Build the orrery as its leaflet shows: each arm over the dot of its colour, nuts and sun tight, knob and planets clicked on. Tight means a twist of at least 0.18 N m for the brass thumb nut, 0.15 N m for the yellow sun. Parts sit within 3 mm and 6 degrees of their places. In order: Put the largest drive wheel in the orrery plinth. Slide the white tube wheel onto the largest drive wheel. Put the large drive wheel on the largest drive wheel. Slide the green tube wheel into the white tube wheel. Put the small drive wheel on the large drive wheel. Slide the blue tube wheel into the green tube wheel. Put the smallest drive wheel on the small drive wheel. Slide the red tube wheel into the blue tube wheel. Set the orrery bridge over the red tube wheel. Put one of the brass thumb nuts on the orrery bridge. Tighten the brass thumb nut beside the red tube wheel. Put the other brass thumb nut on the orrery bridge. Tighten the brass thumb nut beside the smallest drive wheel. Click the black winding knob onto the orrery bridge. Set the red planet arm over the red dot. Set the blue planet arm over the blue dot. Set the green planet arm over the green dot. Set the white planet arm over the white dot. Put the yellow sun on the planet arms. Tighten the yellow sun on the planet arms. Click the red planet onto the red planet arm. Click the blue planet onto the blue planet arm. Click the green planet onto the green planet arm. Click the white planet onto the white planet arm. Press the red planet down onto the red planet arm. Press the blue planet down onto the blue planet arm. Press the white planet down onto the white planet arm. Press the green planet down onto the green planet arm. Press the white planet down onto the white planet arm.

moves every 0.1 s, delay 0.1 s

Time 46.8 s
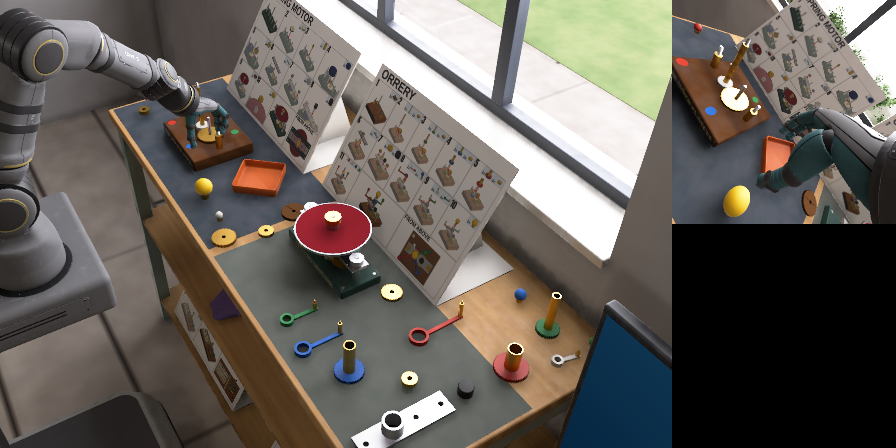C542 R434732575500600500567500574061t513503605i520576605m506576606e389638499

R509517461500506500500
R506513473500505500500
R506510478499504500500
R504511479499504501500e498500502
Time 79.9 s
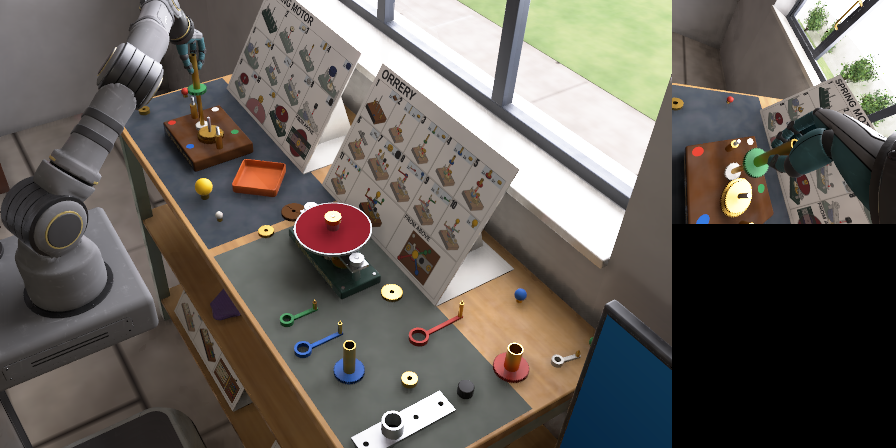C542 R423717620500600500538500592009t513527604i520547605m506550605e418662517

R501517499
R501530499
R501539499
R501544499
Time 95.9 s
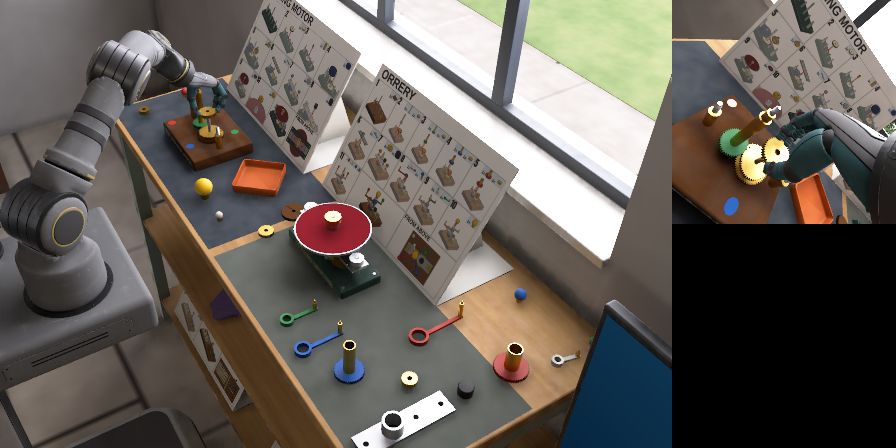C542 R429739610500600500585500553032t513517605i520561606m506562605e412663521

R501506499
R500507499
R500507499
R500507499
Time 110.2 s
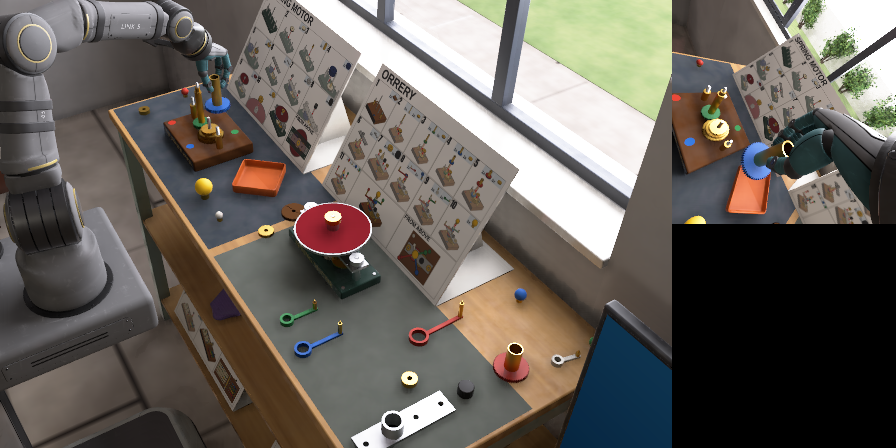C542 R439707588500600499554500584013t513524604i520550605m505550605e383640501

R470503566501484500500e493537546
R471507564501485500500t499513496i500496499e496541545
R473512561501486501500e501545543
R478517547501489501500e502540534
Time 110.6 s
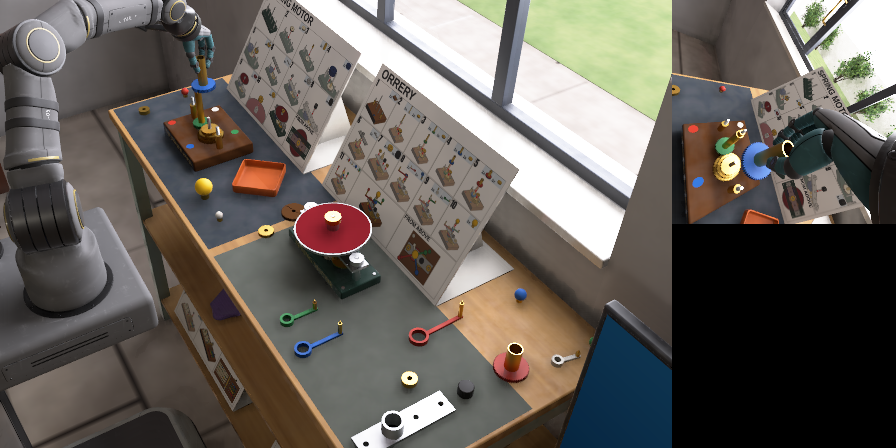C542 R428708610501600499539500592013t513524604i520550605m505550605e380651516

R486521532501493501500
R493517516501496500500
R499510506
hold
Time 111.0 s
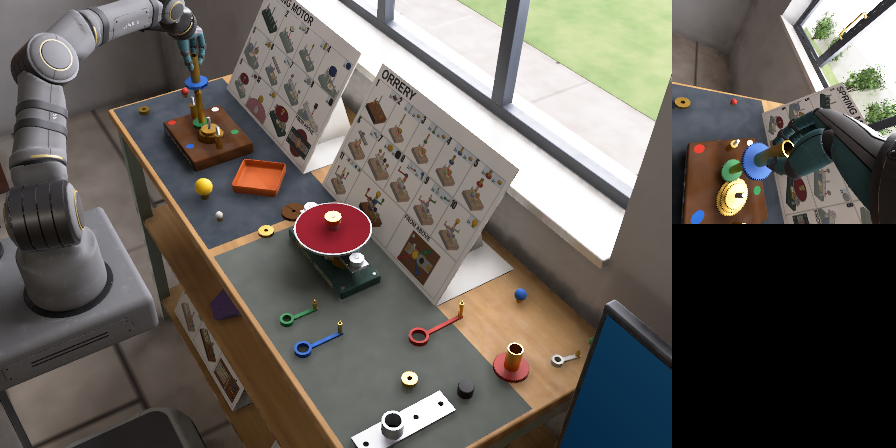C542 R423714620500600500531500595013t513524604i520550605m505550605e381662526

hold
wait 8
R501498499
hold
hold
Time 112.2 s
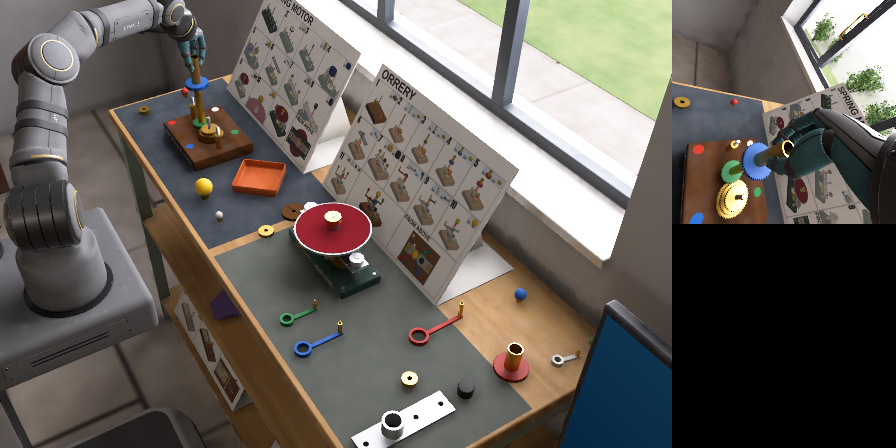C542 R423715621500600500530500595013t513524604i520550605m505550605e381663526

R501499499
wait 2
R501502499
R501506498
R501510498
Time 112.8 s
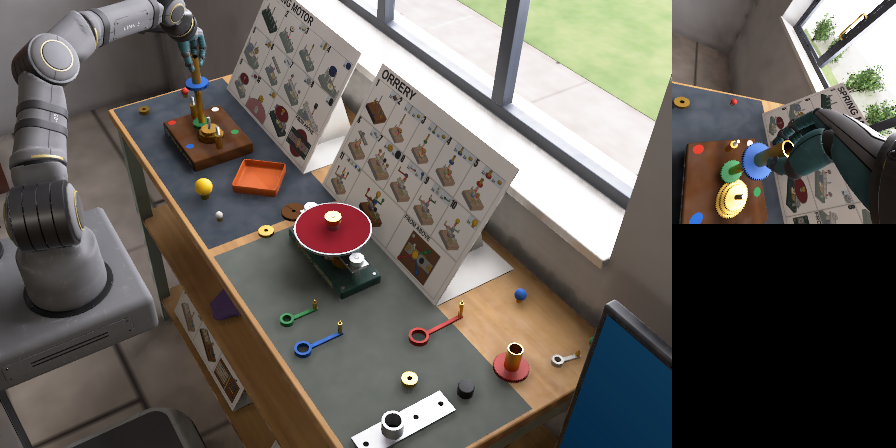C542 R423715620500600500530500595013t513524604i520550605m505550605e381662526

R501511499
R500510499500490500500
R500507499499471500500
R501503499500474500500
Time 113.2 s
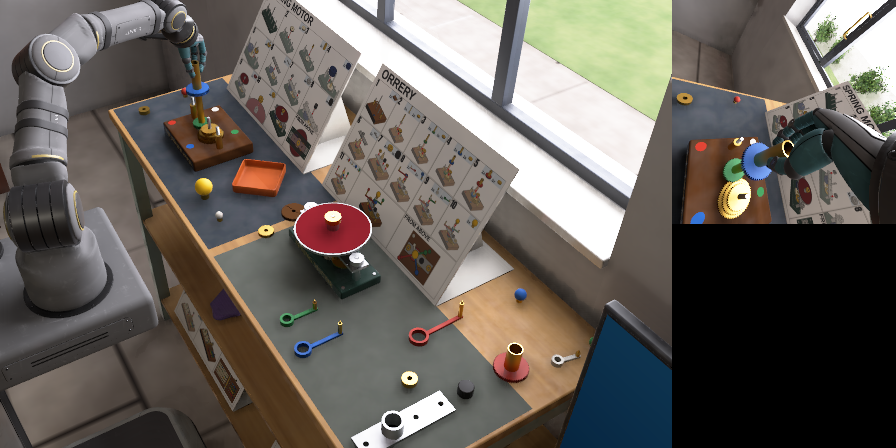C542 R423719620500600500526500597013t513524604i520550605m505550605e381663526

R502501499500500501500
R501500499500532501500
R500501499500553500500
R500499500501540499500
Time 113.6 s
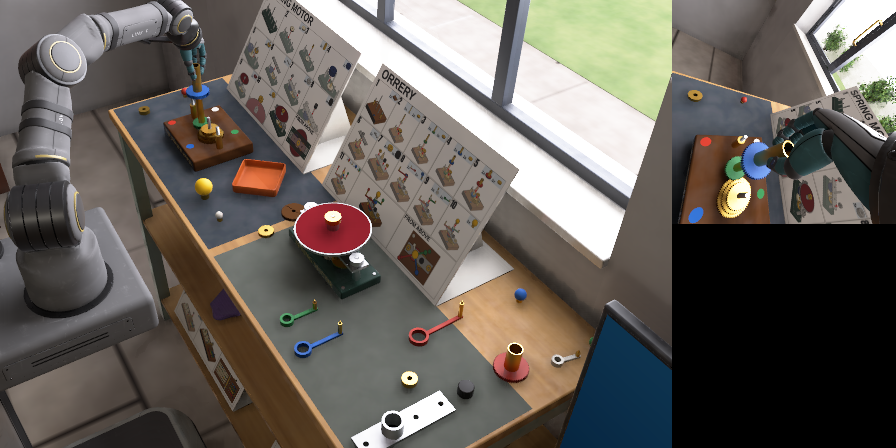C542 R424720620499600499527502596013t513524604i520550605m505550605e383663526

R500499500501505499500
R501500500501480499500
R502502499501477500500
R501502500501486500500
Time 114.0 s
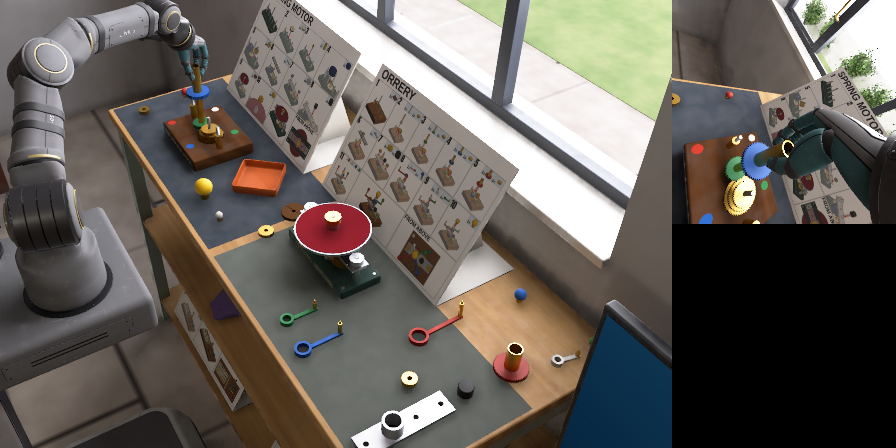C542 R424720620500600499537501593013t513524604i520550605m505550605e378665527

hold
hold
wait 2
R500506499
R500514498e494507504
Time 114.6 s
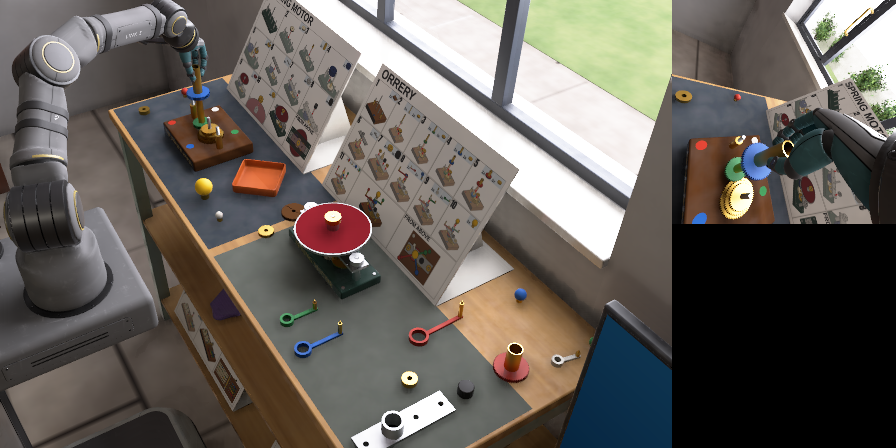C542 R423721620500600500530500595013t513524604i520550605m505550605e380664527

R500525498
R500531499
R501536499
R501535499
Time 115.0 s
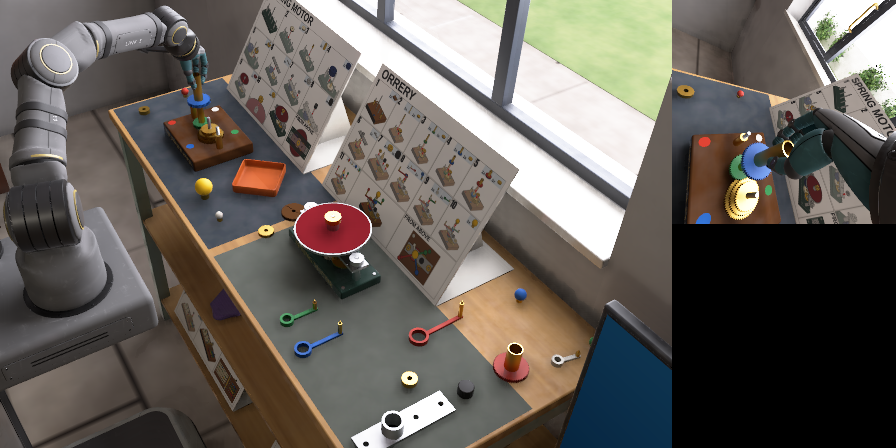C542 R423727620500600500530500595013t513524604i520550605m505550605e379666528

R501530499e497514506
R501523499e496513505
R501514499
R501506499
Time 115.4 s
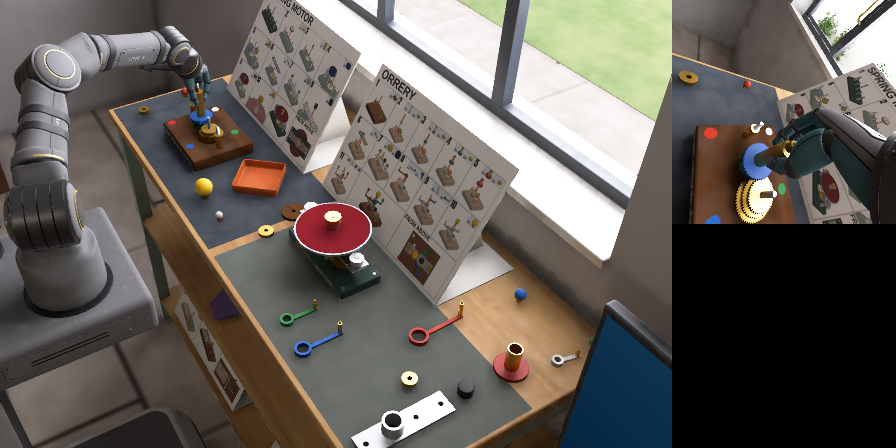C542 R423738620500600500530500595013t513524604i520550605m505550605e379670530

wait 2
Rt500509497m500494497
Rt500503499i500499500m500498499
Rt500499500i500501500m500501500
Rt500499500i500502500m500501500
Rt500499500i500502500m500502500
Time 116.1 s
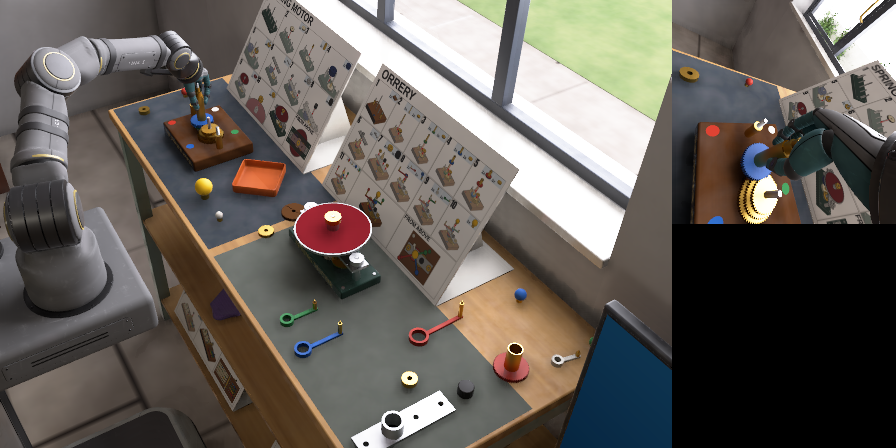C542 R423739620500600500530500595017t513522604i520552605m505551605e378671530

Rt500498500i500503500m500502500
Rt500495500i500506500m500507500
Ri500506500m500507500
Rt500498500
hold
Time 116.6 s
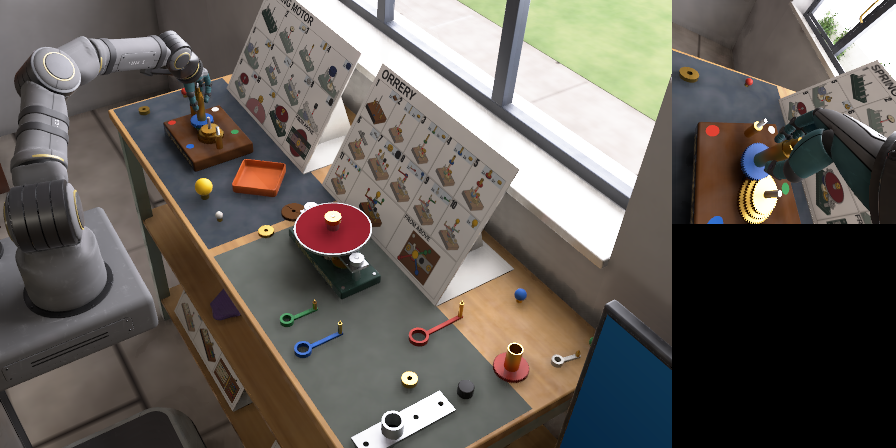C542 R423739620500600500530500595027t513518604i520558605m505558605e378671530

Rm501501500
Ri500501500
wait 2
R501490500
R501479499t500497500i499503500m500504500
R502462497500501500500t500493500i499507500m500507500
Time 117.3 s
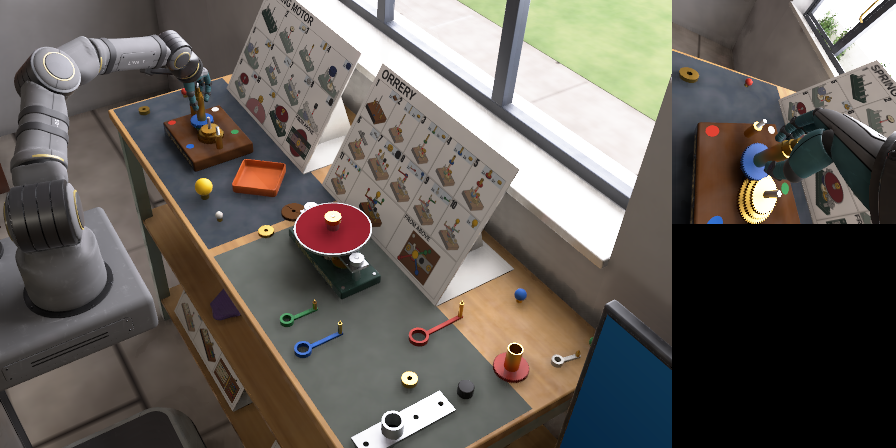C542 R423738620500600500530500595029t513518604i520560605m506560605e378671530

R504451491500502500500
R511448478500505500500i500504500m500504500
R518455463500507500500
R525471450500510500500
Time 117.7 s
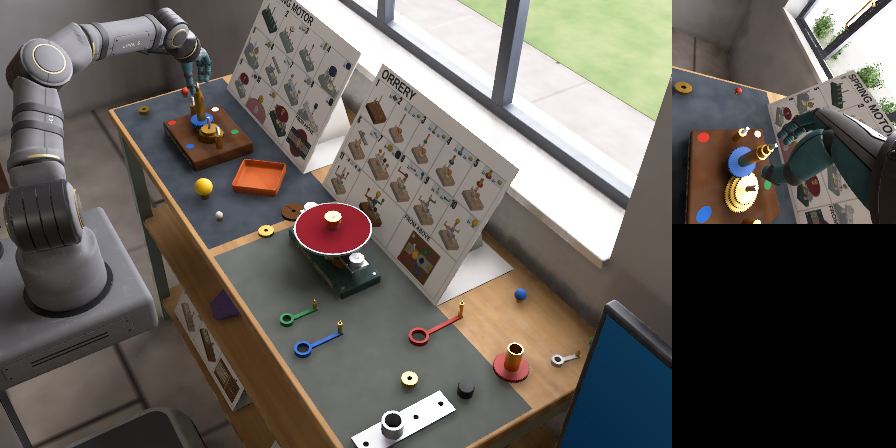C542 R424726618500600500532500595041t513512604i520566605m506566605e377666527

R529486442500512500500
R530501438500513500500
R531511437499513501500
R531518437499512500500
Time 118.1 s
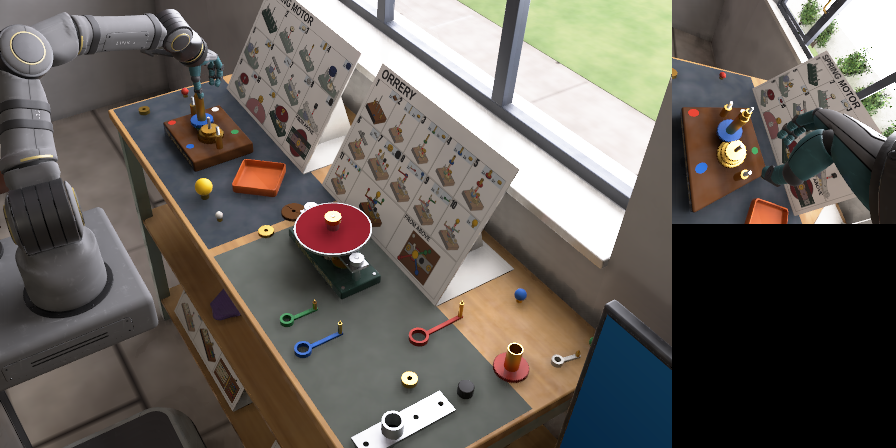C542 R434719599500600501545499589043t513511604i520567605m506567605e374655519

R531522438499512500500
R530526439499512500500
R529528440499512500500
R529530441499512500500
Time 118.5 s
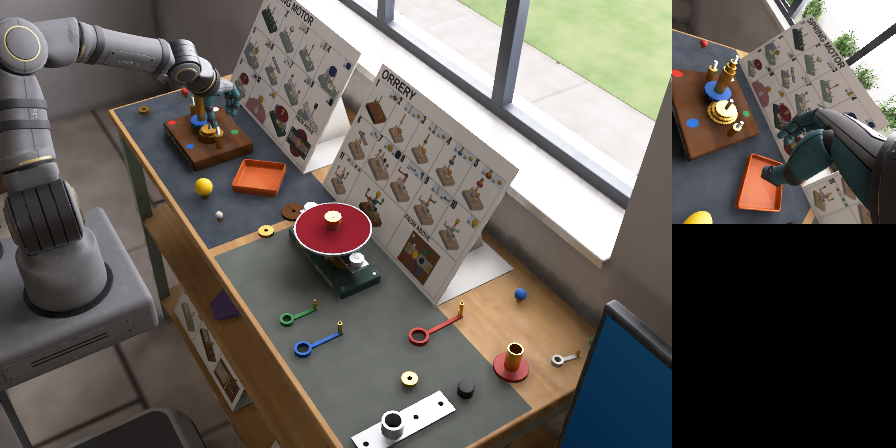C542 R443726580500600501556499583043t513511604i520567605m506567605e375648512

R529531441499512500500
R528532442499512500500
R528533443499512500500
R528535443500511500500e521502504
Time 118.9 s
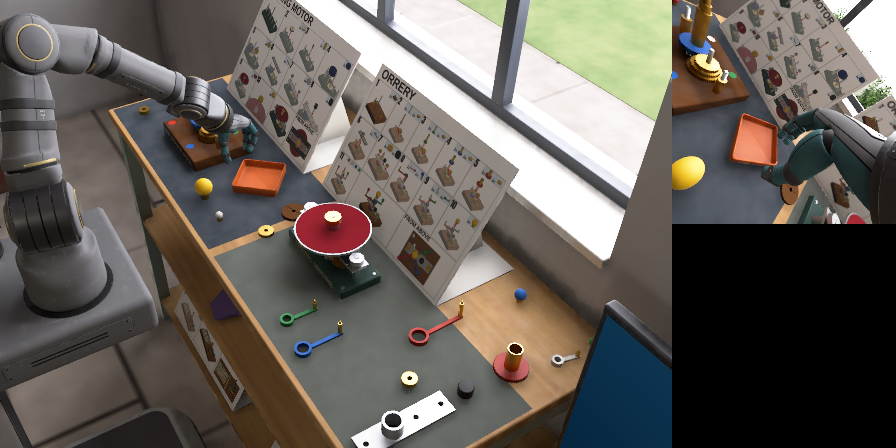C542 R452736562500600500566500575043t513511604i520567605m506567605e382643507

R527536444500511500500
R527536446500511500500
R525534450500510499500
R522529458500509499500
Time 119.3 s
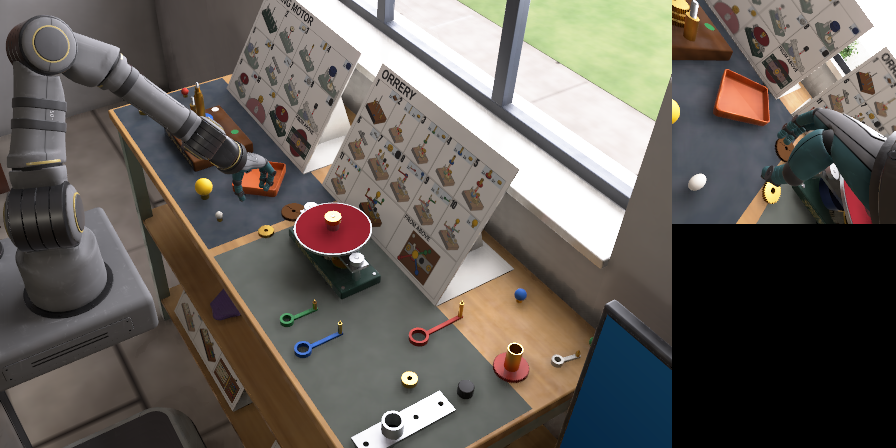C542 R461748544499600500575500566043t513511604i520567605m506567605e388646511

R517523467500506499500
R511514480500504500500
hold
hold
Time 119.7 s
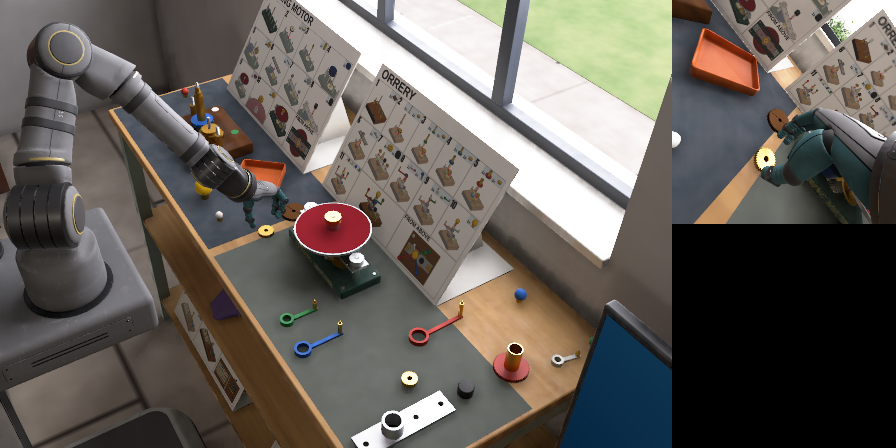C542 R466755534500600500579500561043t513511604i520567605m506567605e391653519

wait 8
R500501500
hold
hold
hold
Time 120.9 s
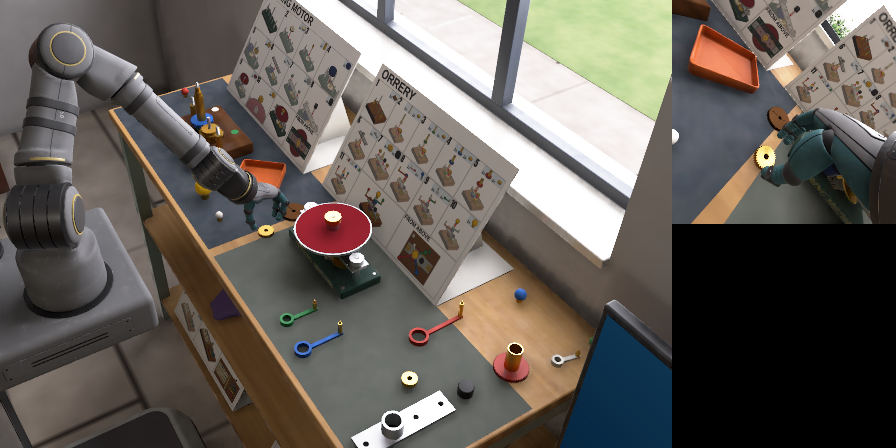C542 R466755534500600500580500560043t513511604i520567605m506567605e391654520

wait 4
R501507499e503504504
R500514499e504510509
R500519499
R500518500
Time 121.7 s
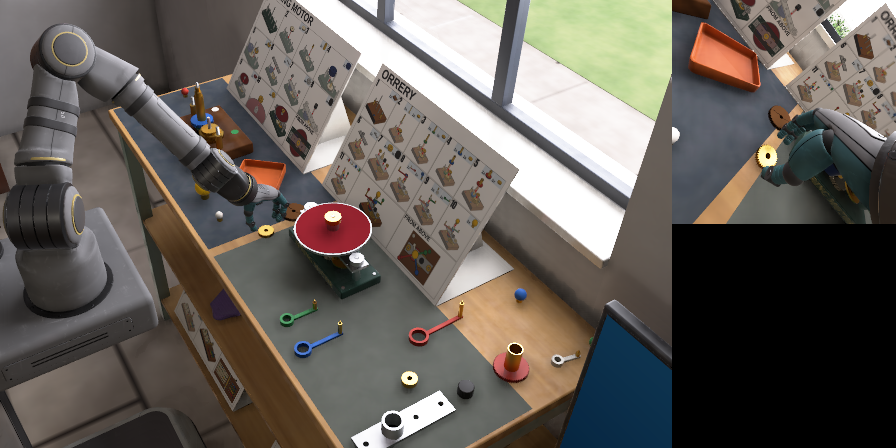C542 R466757534500600500580500560043t513511604i520567605m506567605e392655521

R501512499
hold
hold
R500501499
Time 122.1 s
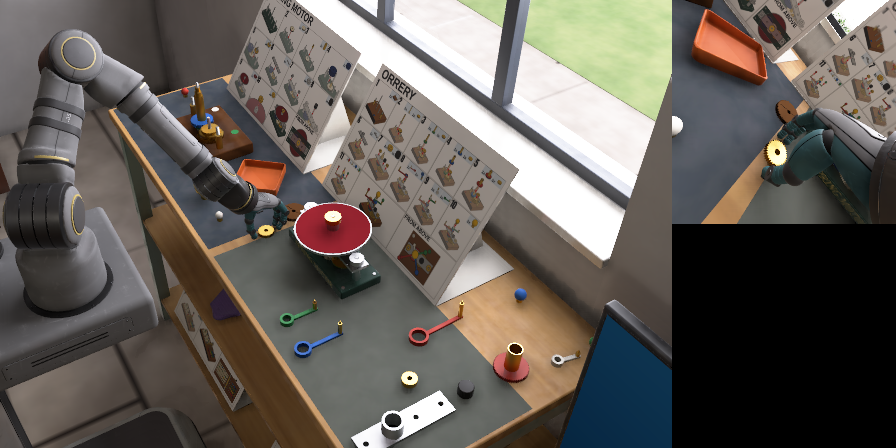C542 R466762534500600500580500560043t513511604i520567605m506567605e393659524

hold
Rt500506500i500495500m500495500
hold
Ri500495500
R501501500t500504500i500496500m500495500
